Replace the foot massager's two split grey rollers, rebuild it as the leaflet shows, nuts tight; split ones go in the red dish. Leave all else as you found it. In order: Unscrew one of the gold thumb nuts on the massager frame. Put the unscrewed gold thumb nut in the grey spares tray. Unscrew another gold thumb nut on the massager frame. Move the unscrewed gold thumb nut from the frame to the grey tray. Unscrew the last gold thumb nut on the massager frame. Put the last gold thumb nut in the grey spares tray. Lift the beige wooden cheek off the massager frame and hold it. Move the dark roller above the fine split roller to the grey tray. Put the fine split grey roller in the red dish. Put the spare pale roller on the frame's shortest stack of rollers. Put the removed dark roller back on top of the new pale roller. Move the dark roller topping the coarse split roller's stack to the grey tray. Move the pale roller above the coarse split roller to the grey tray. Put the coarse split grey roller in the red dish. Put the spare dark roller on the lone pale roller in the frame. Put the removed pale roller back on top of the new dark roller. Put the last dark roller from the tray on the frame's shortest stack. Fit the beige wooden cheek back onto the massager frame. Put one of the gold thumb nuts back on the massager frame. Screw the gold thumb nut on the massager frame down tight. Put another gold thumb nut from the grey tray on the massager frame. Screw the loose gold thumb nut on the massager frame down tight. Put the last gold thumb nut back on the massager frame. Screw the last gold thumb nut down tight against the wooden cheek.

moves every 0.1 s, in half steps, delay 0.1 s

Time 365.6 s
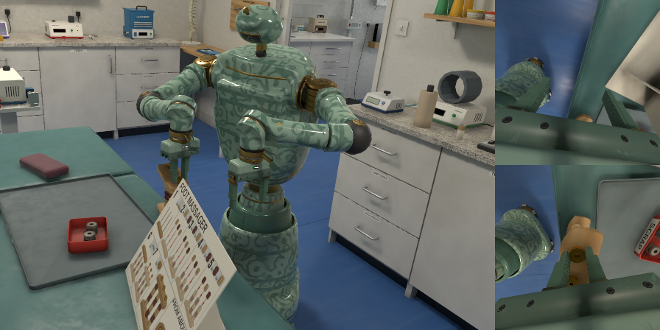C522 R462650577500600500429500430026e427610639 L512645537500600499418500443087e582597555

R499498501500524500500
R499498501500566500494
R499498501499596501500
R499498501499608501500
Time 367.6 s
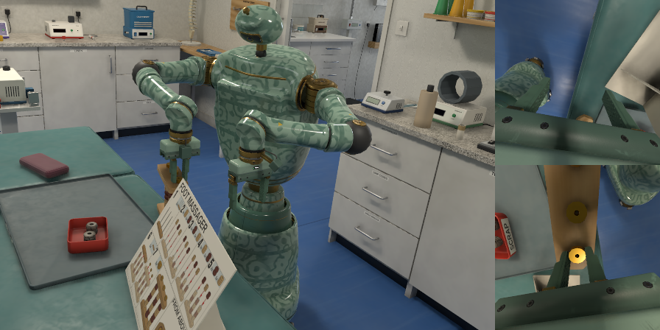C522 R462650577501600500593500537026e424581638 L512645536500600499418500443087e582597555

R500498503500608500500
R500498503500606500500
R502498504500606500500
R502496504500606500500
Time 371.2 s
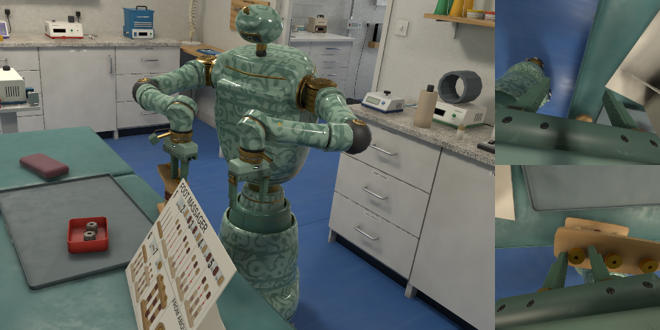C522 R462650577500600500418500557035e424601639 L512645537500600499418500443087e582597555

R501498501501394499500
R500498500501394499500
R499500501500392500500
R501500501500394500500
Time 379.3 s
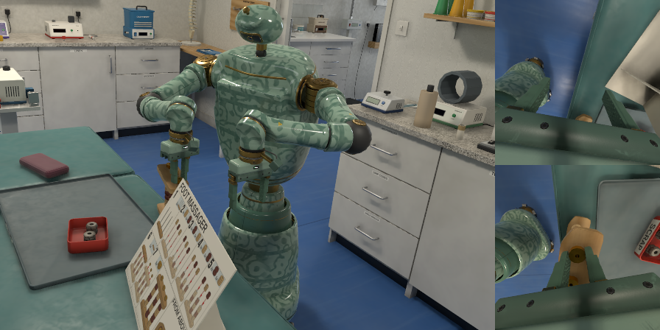C522 R462650577500600499429500429025e427610639 L512645537500600499418500443087e582597555

R499500501500526500500
R499500501500570500500
R499500501500600500500
R499500501499610501500
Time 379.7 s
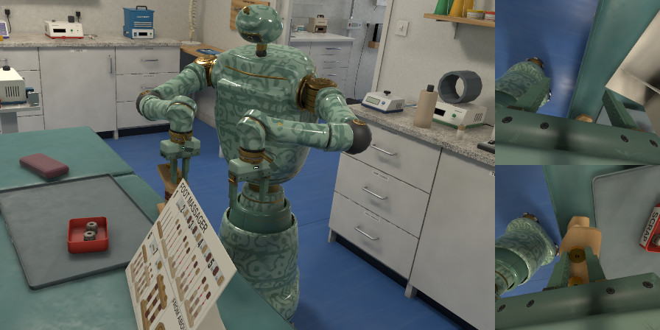C522 R462650577500600500410500457025e425607639 L512645537500600499418500443087e582597555

R499500501499612501500
R497498500499612501500
R497498500499614501500
R497498500499612501500
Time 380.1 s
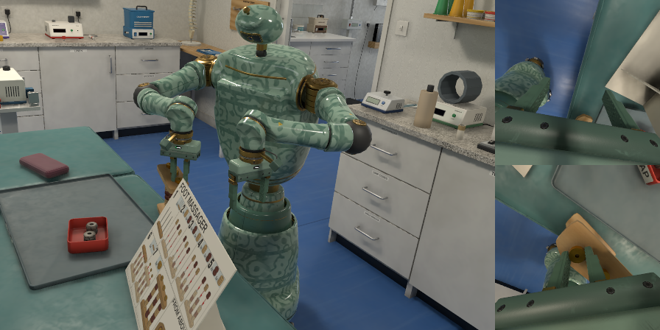C522 R462650577501600500408501538025e423601639 L512645537500600499418500443087e582597555

R499498501501612501500
R500498503500612500500
R500498503500612500500
R499498504500612500500
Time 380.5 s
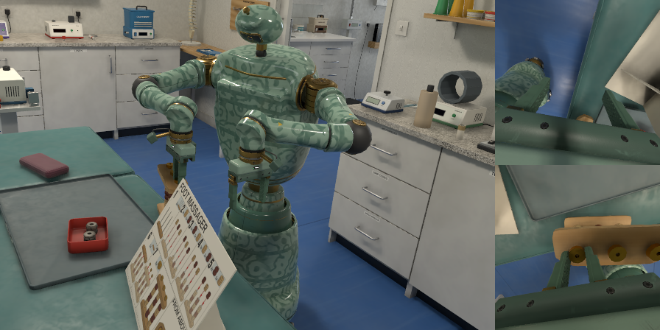C522 R462651577500600500466500594025e423594638 L512645536500600499418500443087e582597555

R499498504500612500500
R499498504500612500500
R500500506500612500500
R502500504500612500500
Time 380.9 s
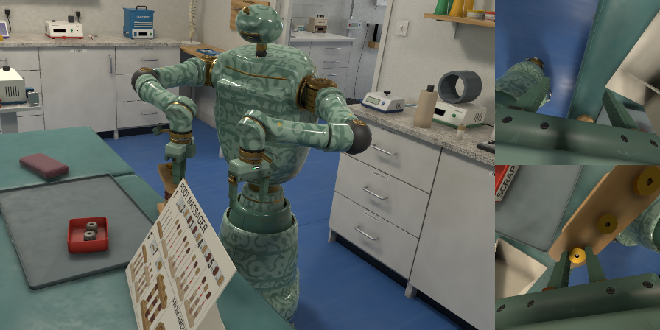C522 R462650577501600500548500588025e423587638 L512645536500600499418500443087e582597555

R500500506501612501500
R500500506501612501500
R500500506500586500500
R499498504500542500500
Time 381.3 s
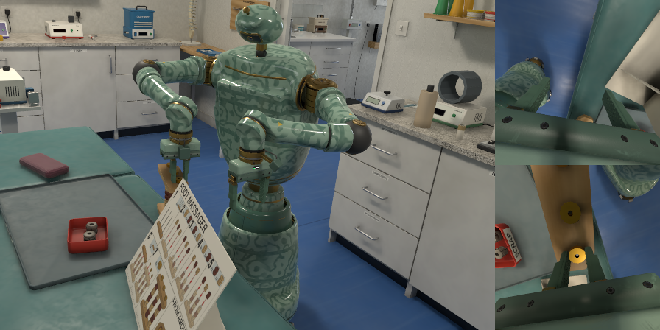C522 R462651577500600500597500525025e424581638 L512645536500600499418500443087e582597555

hold
R499500504
hold
R500500506501508501500
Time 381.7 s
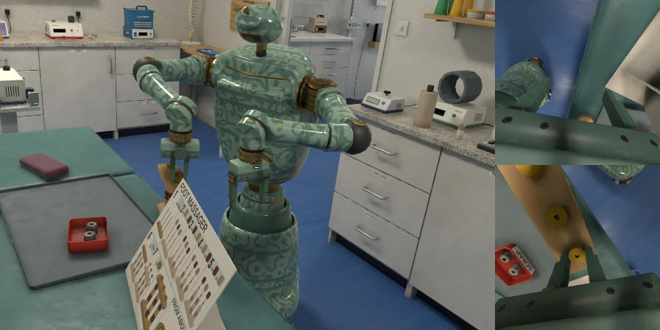C522 R462651577501600500599500515025e424581638 L512645536500600499418500443087e582597555

R500498506501522501500
R499498504501532501500
R499500504500536500500
R502500504500536500500
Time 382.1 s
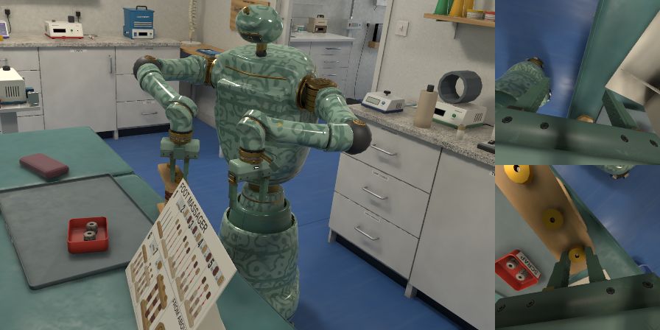C522 R462651577500600500600500497025e424579638 L512645537500600499418500443087e582597555

R502498504500536500500
R502498504500536500500
R502498504501536501500
R502498504501530501500
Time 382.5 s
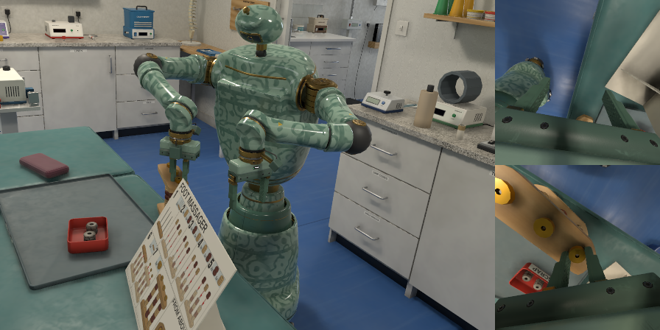C522 R462651577500600499595499470025e425577637 L512645537500600499418500443087e582597555

R500498503500488500500
hold
R499498501500490500500
hold
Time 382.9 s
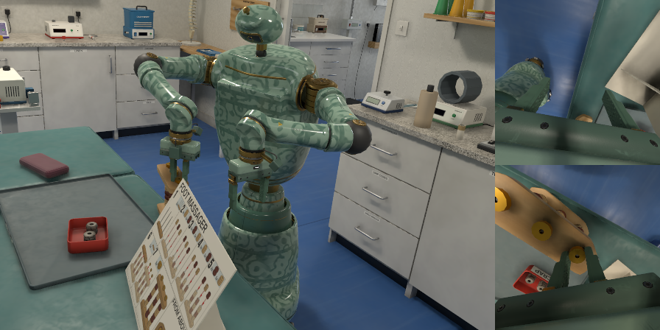C522 R462651577500600499596499472025e425578637 L512645537500600499418500443087e582597555

hold
R502496504500512500500
R502498504500526500500
R503498503500532500500
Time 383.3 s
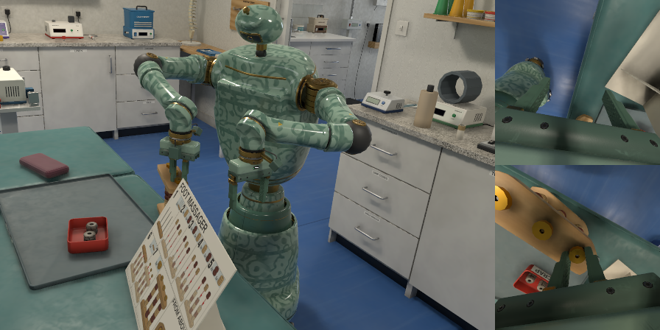C522 R462651577500600499594500466025e425577637 L512645536500600499418500443087e582597555

R501498501500532500500
R501500501500532500500
R501500501499530499500
R503500503499520499500
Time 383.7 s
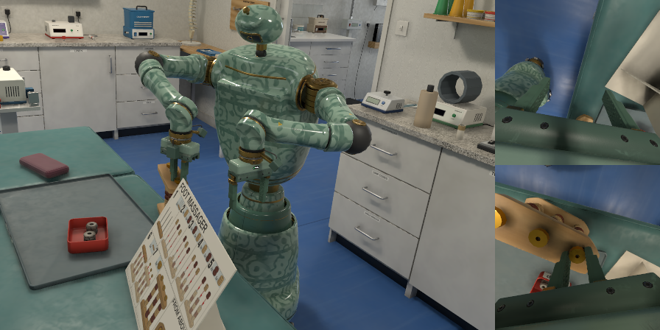C522 R462651577500600499584500446025e426575637 L512645537500600499418500443087e582597555

hold
hold
hold
R501500501501502499515
hold
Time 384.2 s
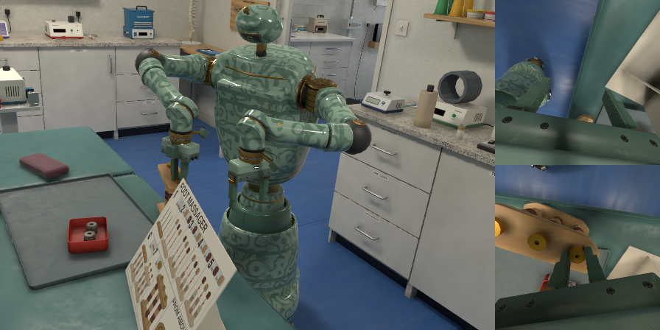C522 R462651577500600499581500442025e426575637 L512645537500600499418500443087e582597555

hold
hold
R499486501
R501466501
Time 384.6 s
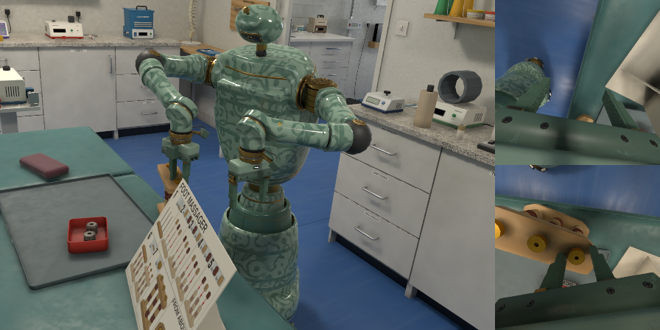C522 R462651577500600500581500441040e426574637 L512645537500600499418500443087e582597555

R510456504500500500530
R523458510
R550460519
R579462529
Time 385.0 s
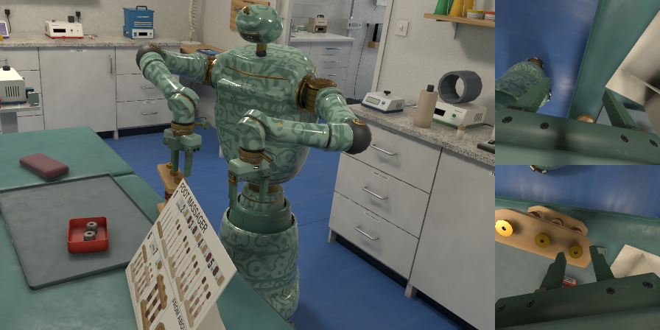C522 R465642578500600500581500441040e428568638 L512645537500600499418500443087e582597555

R599460536500500500500
R608458541
R597462539
R575472530500500500500
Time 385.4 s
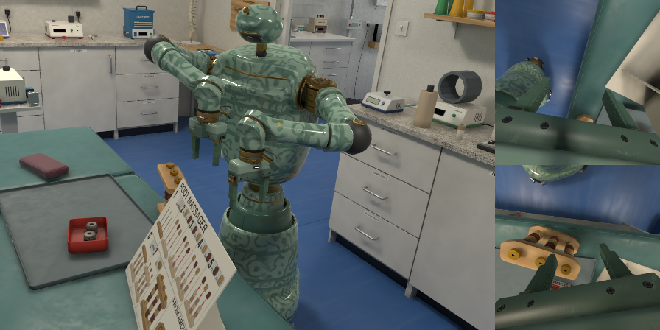C522 R486634587500600499581500441070e437559636 L512645537501600499418500443087e582597555

R546484518
R519494509
hold
hold
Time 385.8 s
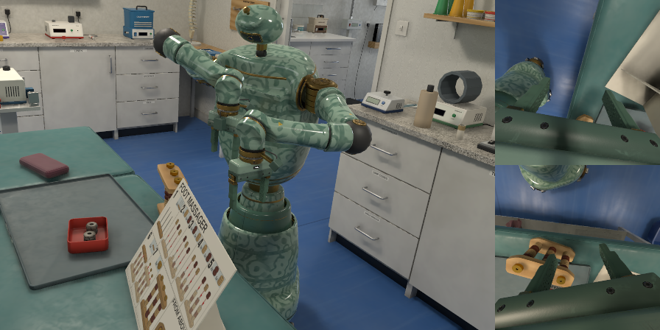C522 R494631590500600499581500441070e441556635 L512645537500600499418500443087e582597555

hold
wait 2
R500500500
R500502500
hold
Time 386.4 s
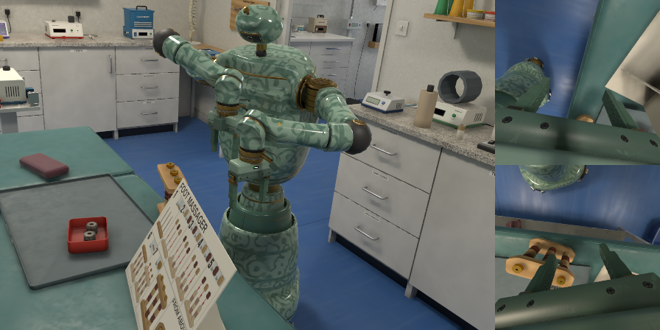C522 R494631590500600500581500441070e441557635 L512645537500600499418500443087e582597555

hold
hold
R501498501
hold
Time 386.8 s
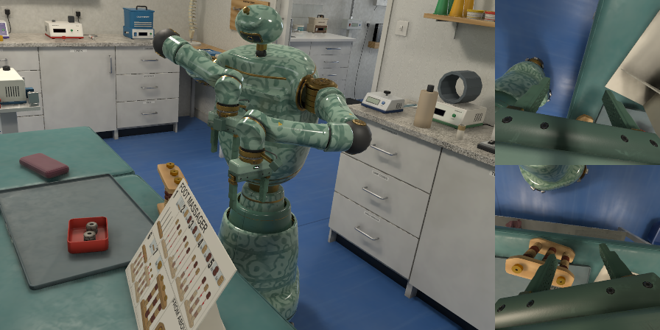C522 R494631590500600500581500441070e441557635 L512645537500600499418500443087e582597555

hold
hold
hold
hold
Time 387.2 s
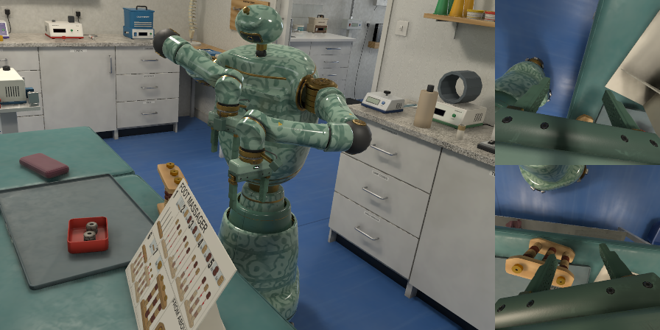C522 R494631590500600500581500441070e441557635 L512645537500600499418500443087e582597555

done
